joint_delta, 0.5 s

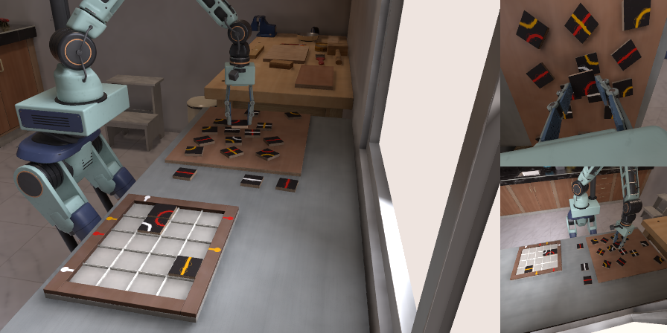R joints -48 38 -32 104 28 45 77, 479 194 89, 0 1 -100, -97 -25 0, 54. Torso joints 355. Base. Camera 761 -1087 573, -17 88 -45, 98 19 2

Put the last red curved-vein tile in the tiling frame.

R669455536553453470206493 B500500500
